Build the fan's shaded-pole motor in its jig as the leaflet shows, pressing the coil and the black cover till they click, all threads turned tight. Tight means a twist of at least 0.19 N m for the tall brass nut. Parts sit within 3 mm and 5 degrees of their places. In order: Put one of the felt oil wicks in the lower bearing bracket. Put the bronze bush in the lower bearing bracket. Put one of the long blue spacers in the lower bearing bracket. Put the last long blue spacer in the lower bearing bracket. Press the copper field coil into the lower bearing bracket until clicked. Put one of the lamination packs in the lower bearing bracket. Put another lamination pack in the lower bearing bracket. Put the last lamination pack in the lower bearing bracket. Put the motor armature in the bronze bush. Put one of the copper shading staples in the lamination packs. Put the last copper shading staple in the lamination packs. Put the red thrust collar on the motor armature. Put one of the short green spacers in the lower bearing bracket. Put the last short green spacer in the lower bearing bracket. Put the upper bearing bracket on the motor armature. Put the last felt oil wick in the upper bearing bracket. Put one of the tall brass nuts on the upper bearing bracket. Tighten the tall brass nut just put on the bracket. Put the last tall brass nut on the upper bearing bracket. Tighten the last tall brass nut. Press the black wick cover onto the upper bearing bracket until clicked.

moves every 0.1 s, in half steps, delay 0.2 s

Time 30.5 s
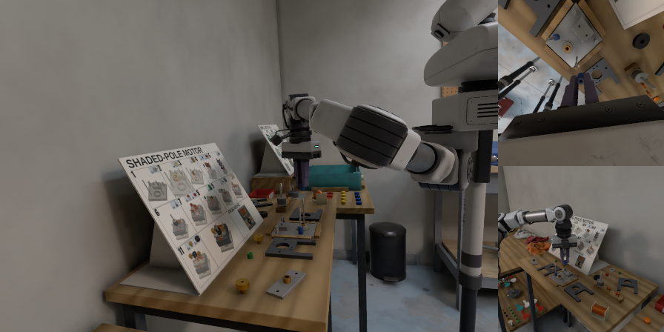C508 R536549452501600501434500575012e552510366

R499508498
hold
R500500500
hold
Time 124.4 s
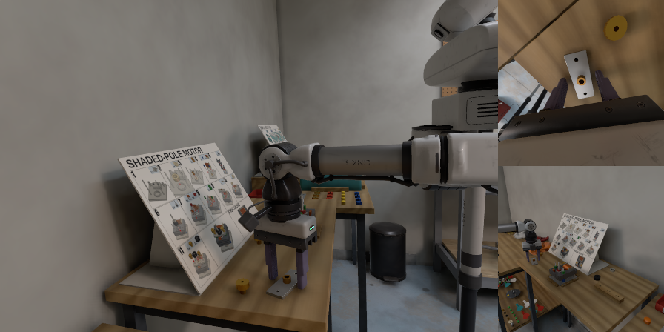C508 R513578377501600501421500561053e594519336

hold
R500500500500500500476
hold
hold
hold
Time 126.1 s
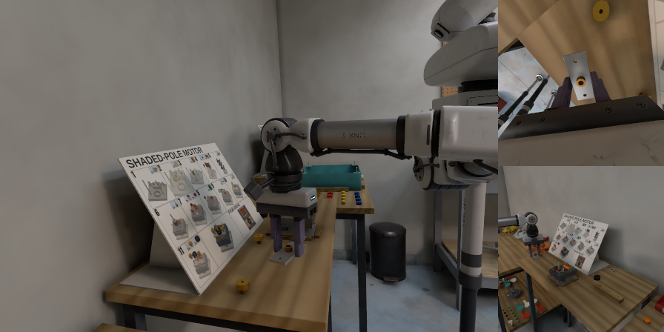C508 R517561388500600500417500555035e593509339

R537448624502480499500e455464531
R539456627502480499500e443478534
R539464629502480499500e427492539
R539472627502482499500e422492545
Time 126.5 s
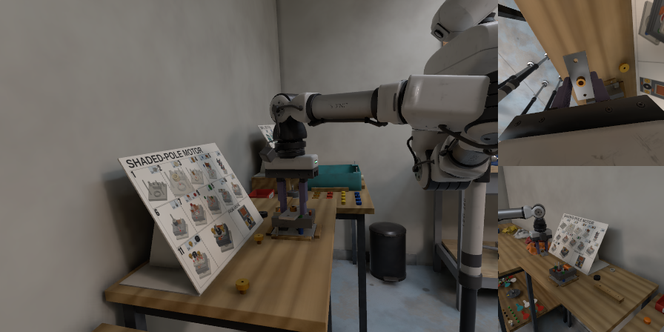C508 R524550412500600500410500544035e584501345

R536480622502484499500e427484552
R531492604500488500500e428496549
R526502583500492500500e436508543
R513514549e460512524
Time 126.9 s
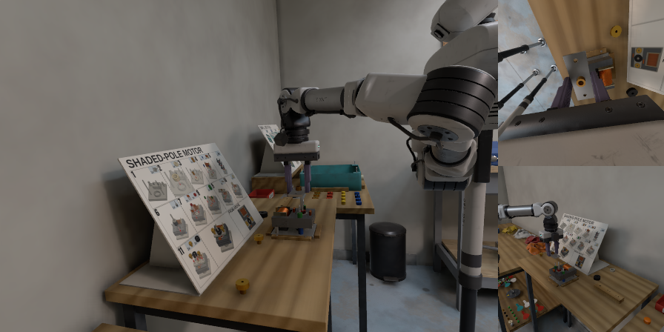C508 R532546436500600500406501533035e569498355

R506520524502498499500
R502516505
hold
hold
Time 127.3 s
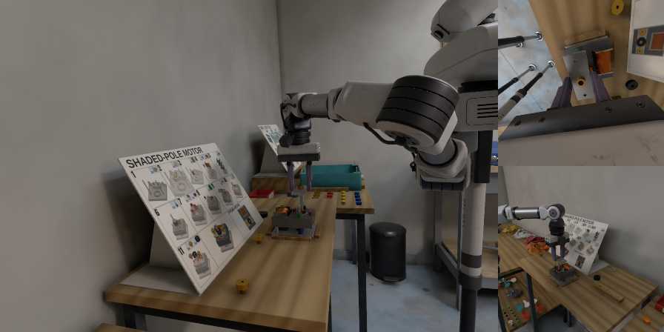C508 R534549443501600500405501532035e564500358

hold
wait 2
R501506502
R501514502
R501518502
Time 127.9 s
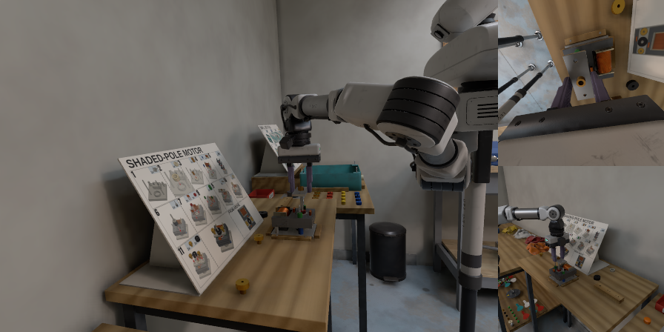C508 R534549443501600500405501532035e564500358

R500518500
R502520499
R502522499
R500522500
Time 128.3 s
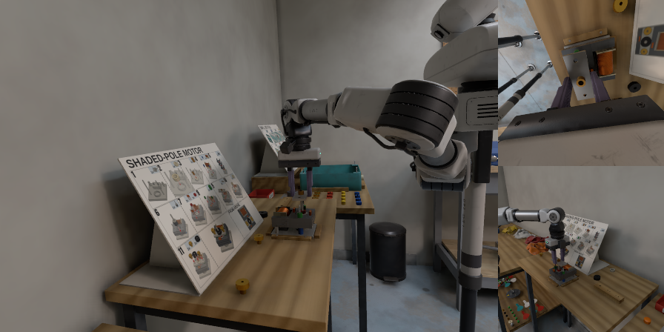C508 R534553443501600500405501532035e563502358

R498518501
R500520500
R500524500
R500524500
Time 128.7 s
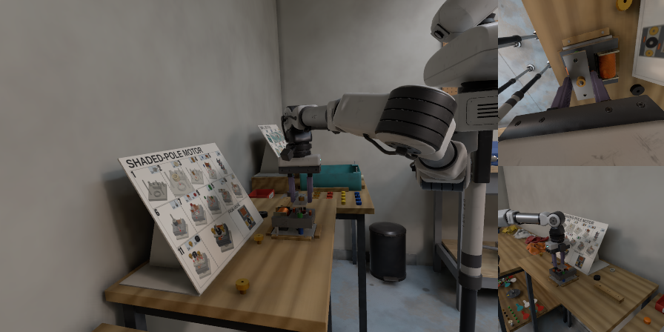C508 R534557443501600500405501532035e563504358

R500518500
R500510500
hold
hold
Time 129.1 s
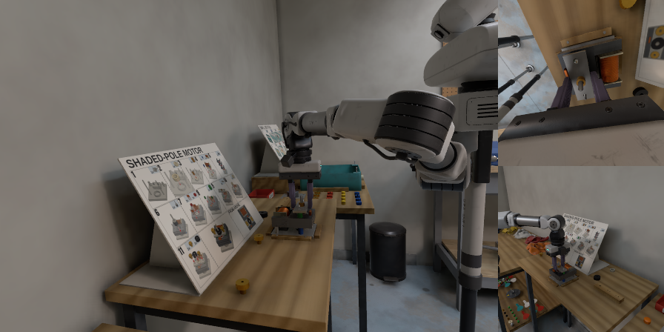C508 R534560443500600500405500532035e562505357

R500502500
R500498500
R501500502
R502502504
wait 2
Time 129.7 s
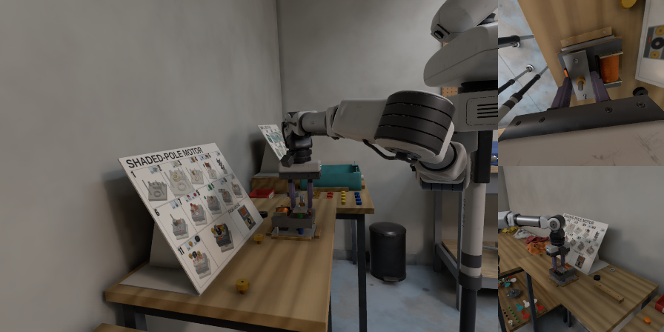C508 R534560443501600500405501532035e562505358

R500502500
R499502498
R498502496
R498502495
R498502495
hold
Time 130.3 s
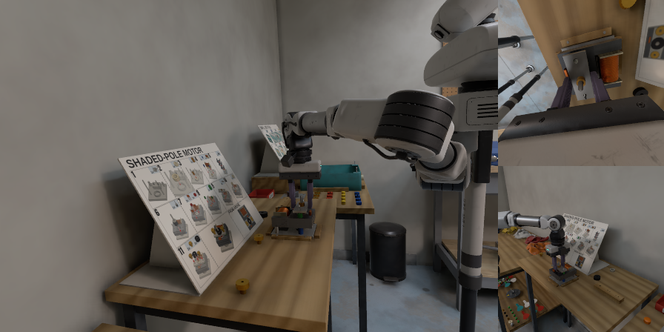C508 R534560443501600500405500532035e562505357

R499502498
R501502502
hold
R501504502
R500504500
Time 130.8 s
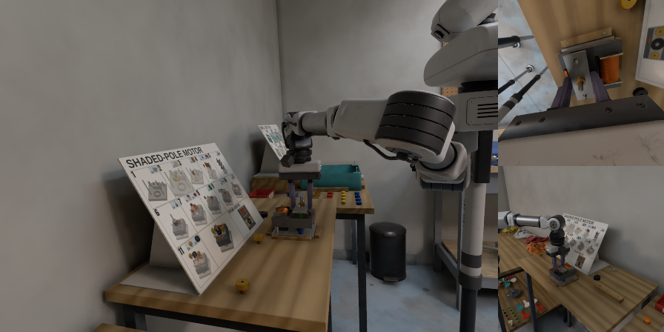C508 R534561443500600500405500532035e562505357

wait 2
R500500500
R500498500
R498498501
R496500502
R496502502
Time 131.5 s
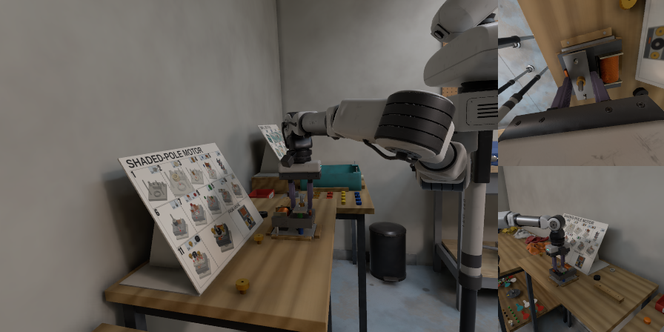C508 R534560443501600500405501532035e562505357

hold
R500500500
R502500499
R505500498
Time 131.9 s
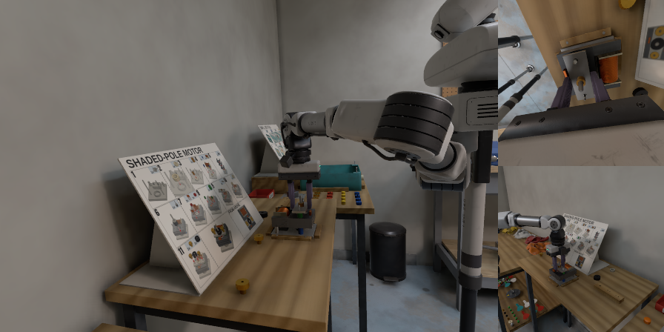C508 R533561443501600500405501532035e562505357

R505500498
hold
hold
R502500499
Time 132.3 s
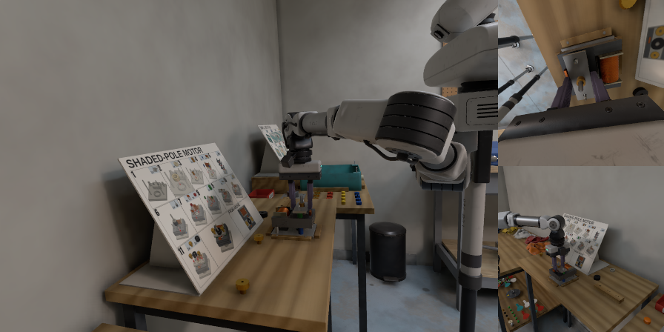C508 R534561443500600500405500532035e563505357

R500500500
hold
R500502500
hold
R500502500
hold
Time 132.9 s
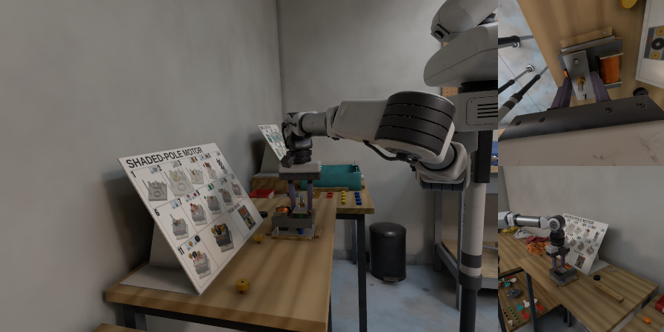C508 R534561443501600500405501532035e562505357

hold
hold
R500500500500500500510
R500500500500500500507
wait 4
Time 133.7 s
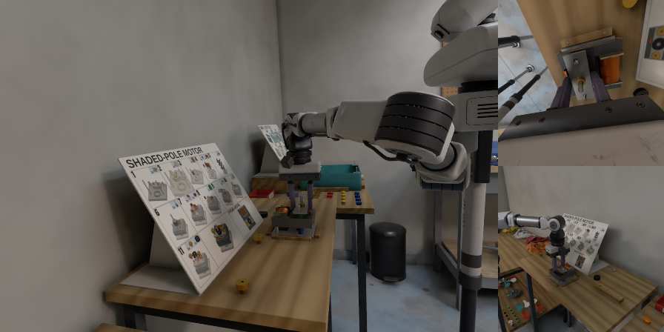C508 R534561443501600500405501532043e562505357

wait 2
R500478500
R500456500
R499440503
R497440508
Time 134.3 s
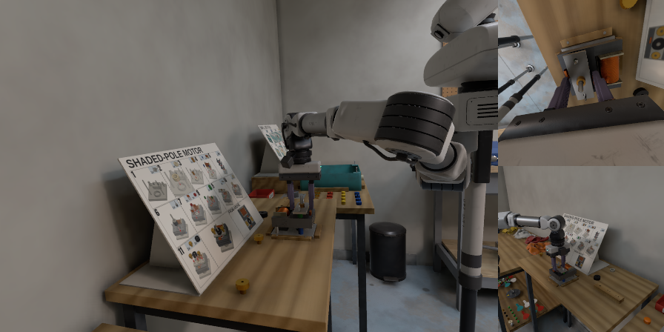C508 R534559443501600500405501532042e563504357

R482446530498500501500
R467458554495500502504e452476560
R447478582493500503500e428480591
R432496600490500502500e418488611
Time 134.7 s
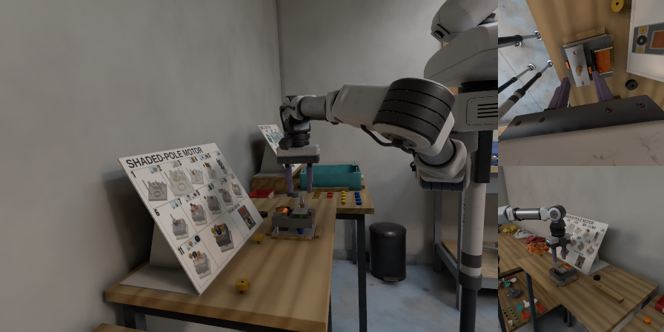C508 R531547446500600499405500532042e559498364

R423512608488500503500e410514623
R418522606487500506500e419524628
R414534601487500506500
R409536597489500505500
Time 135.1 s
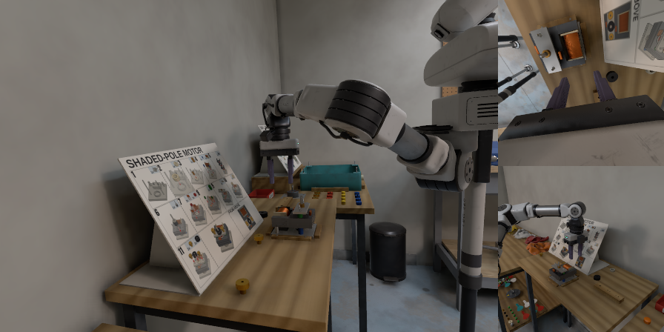C508 R516548468498600491405501532046e542500387

R403542588489500505500
R399548579490500507500
R396556567492500506500e479528610
R398558556495500504500e485534600
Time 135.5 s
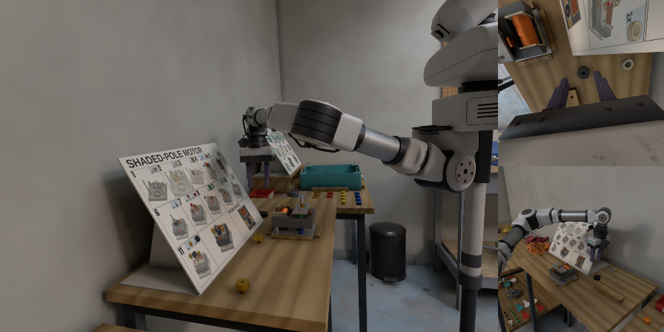C508 R500554484496599483405502531046e534504413

R411558537
R429556523
R454546509
R473534503
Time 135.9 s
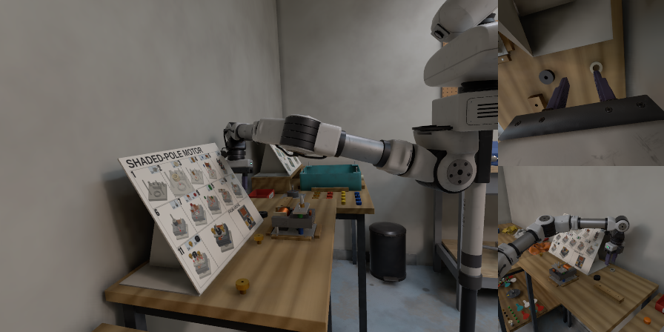C508 R482565494495598480405501531046e531511429

R488520499
hold
hold
hold
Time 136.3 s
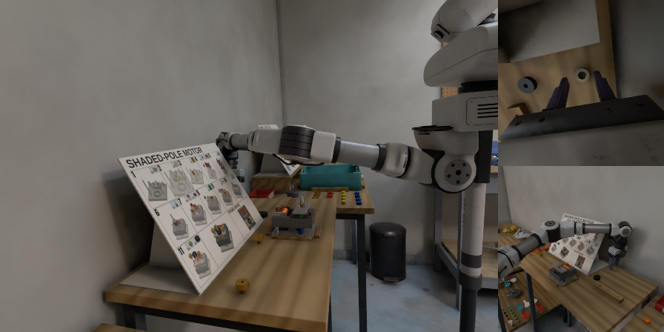C508 R477571495494598480405501531046e531514431

R500514500
R500528500
R500534500
R500528500
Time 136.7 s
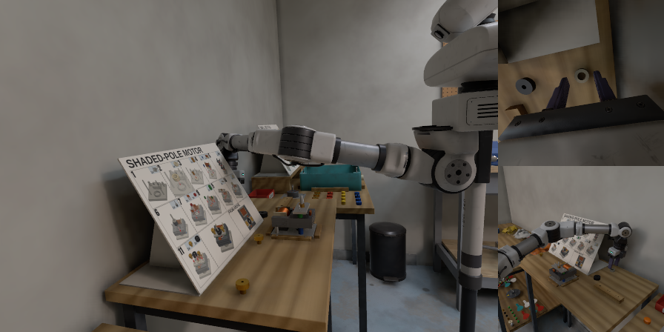C508 R477574495494598480405500531046e530515431

R500516500
R500508500
hold
R500502500500498500479
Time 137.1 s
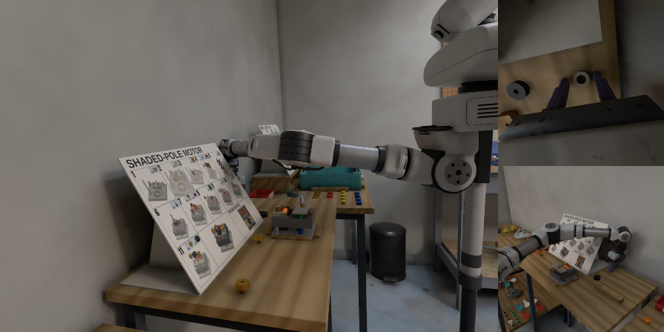C508 R477578495494598480405500531046e530517431

hold
hold
hold
hold
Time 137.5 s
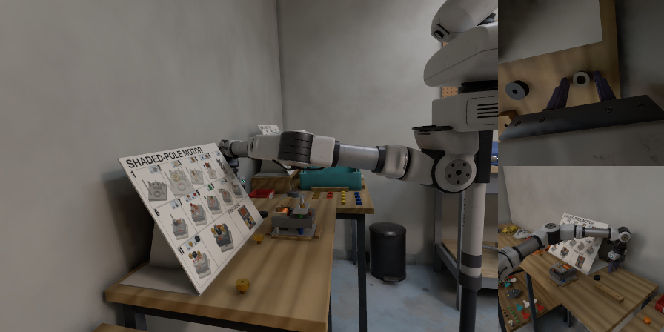C508 R477578495494598480405500530030e530517431

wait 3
R507482497
R519462494
R550442485
R584438476500498500500
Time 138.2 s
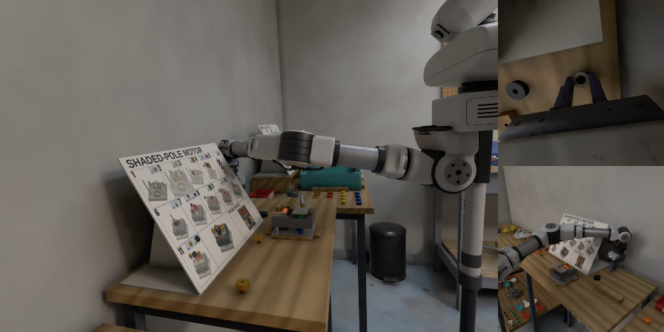C508 R478575494494598480405500530029e530515429

R608440463499478498500
R620446454499452498500
R616454447499424498500
R605462441499408498500
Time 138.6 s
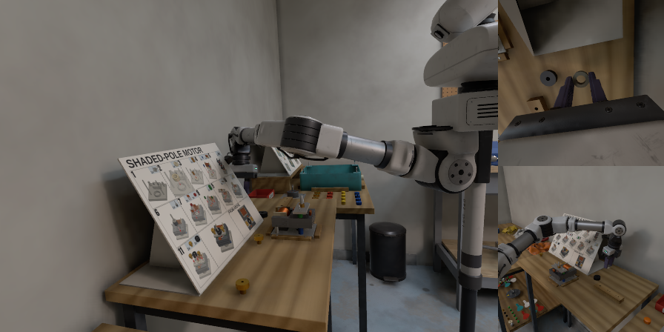C508 R494564489495598480402500522029e533505416

R591468438501398497500
R578470435501396497500e525484417
R566472432501396497500e528494409
R556474425499396498500e530508404
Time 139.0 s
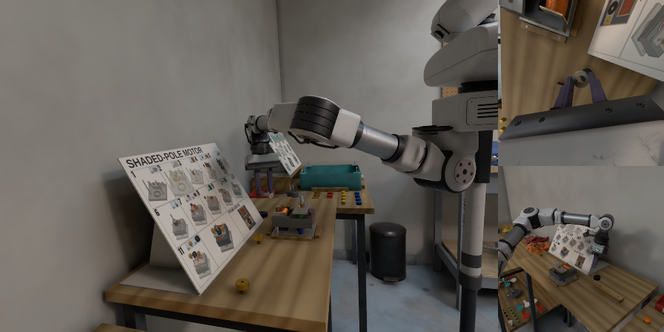C508 R514557478508598481408500461029e538497401

R548476420499396498500e543504398
R541474414499396498500e548512391
R532474409502400499500e565500390
R529476406500408500500e573504393
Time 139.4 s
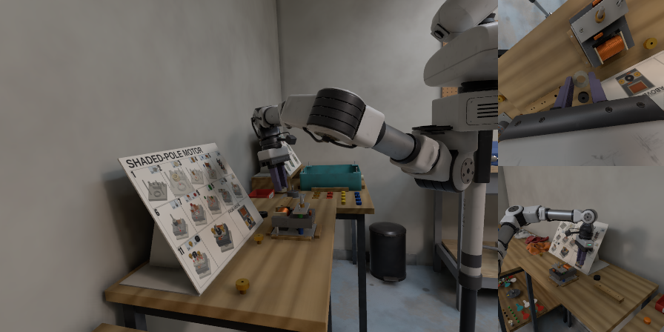C508 R526550461519598492463500407029e546498381

R529482417499428498500e565516410
R528488435499448498500e555516432
R523502464499470498500
R515512485500486500500
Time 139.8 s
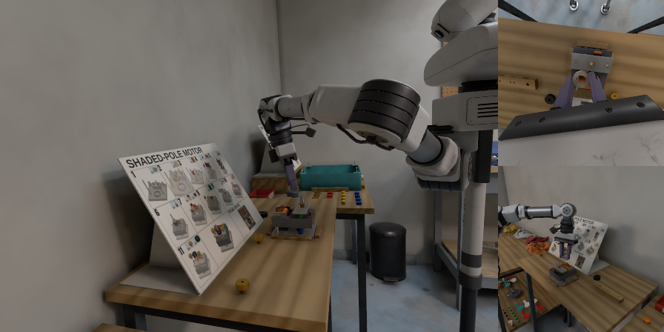C508 R532547445521598503515500401029e559501362

R508512499
hold
R500500500500500500500
hold
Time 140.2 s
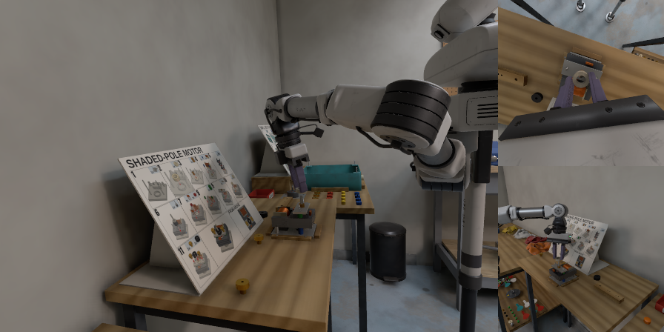C508 R534548443521598505521500402029e562501360

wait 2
R500508500499500503500
R501518502499500507500
R503526501498500510500
R503526501499500512500
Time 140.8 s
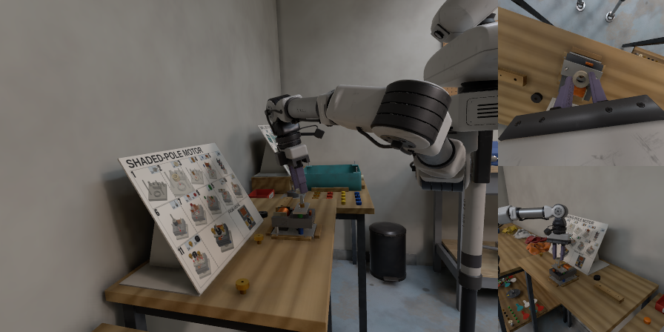C508 R534550443519598504521500402029e562501359

R502524499499500512500
R502520499498500510500
R500518500
R498514501
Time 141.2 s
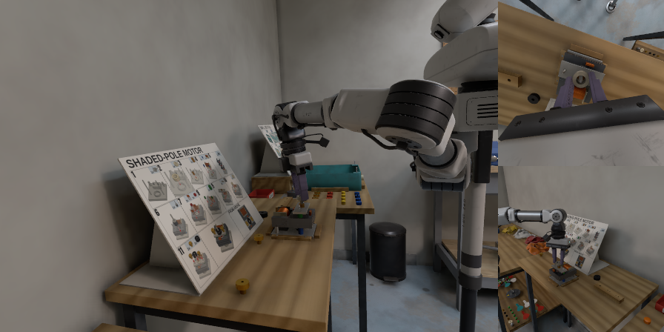C508 R534555443511599503521500402029e564501358

R498508501
R497504499
R496502502502500495500
R497502503502500490500
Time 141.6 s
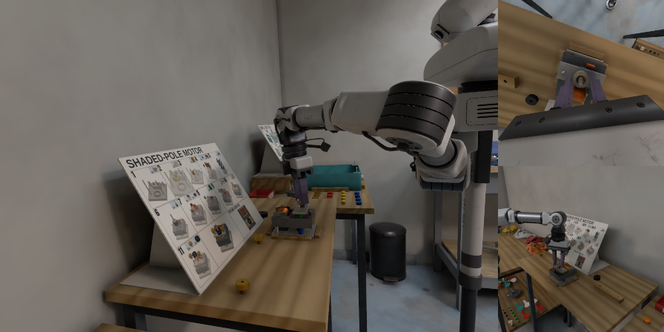C508 R534556443511599503521500402029e563502358

R499502498501500488500
R501500493502500490500
R502502495503500492500
R500504500501500493500
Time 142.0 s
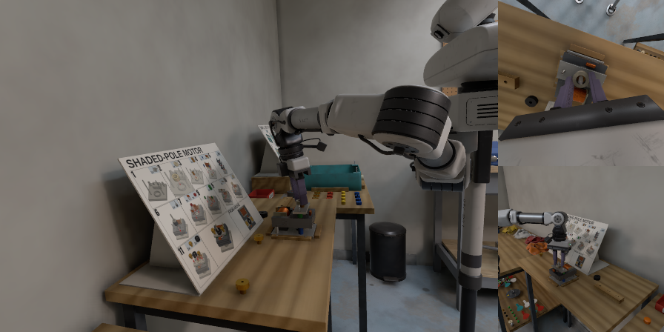C508 R534557443518598505521501402029e562503358

R501504502
hold
hold
hold
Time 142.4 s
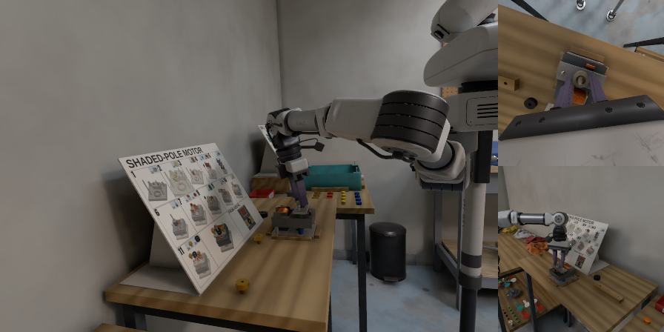C508 R534557443520598505521500402029e561504359

hold
R500506500
R500510500
R500510500
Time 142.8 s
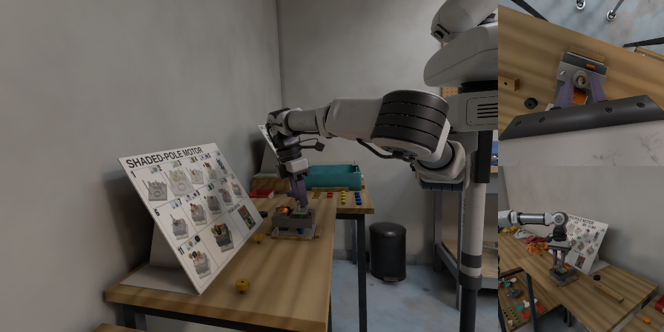C508 R534558443520598505521500402029e561504359

R500504500500500500510
R500502500500500500508
R500500500
hold
